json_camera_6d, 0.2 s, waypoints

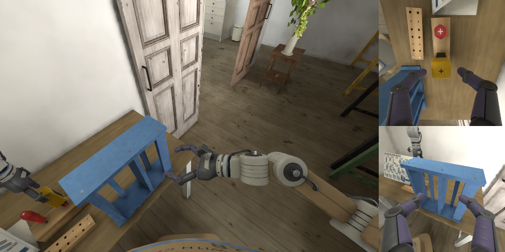R -50 112 485, -89 3 46, 30 -71 63, 71, tips 0 -44 146, 0 43 146. L -545 243 563, 0 67 74, -81 -43 39, 63, tips 0 40 146, 0 -40 147. Base. Camera 815, 0 -66 -75
{"right": {"position": [-0.050, 0.112, 0.485], "rotation": [-0.347, -0.700, -0.625, 0.297, -0.714, 0.634], "gripper": 0.071, "thumb": [0.000, -0.044, 0.146], "index": [0.000, 0.043, 0.146]}, "left": {"position": [-0.545, 0.243, 0.563], "rotation": [-0.580, 0.607, -0.544, -0.815, -0.432, 0.387], "gripper": 0.063, "thumb": [0.000, 0.040, 0.146], "index": [0.000, -0.040, 0.147]}, "base": [0.000, 0.000, 0.000]}

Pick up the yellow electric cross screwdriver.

{"right": {"position": [-0.050, 0.112, 0.486], "rotation": [-0.347, -0.700, -0.625, 0.297, -0.714, 0.634], "gripper": 0.071, "thumb": [0.000, -0.045, 0.145], "index": [0.000, 0.043, 0.146]}, "left": {"position": [-0.546, 0.269, 0.592], "rotation": [-0.587, 0.604, -0.539, -0.810, -0.445, 0.383], "gripper": 0.064, "thumb": [0.000, 0.040, 0.146], "index": [0.000, -0.040, 0.147]}, "base": [0.000, 0.000, 0.000]}
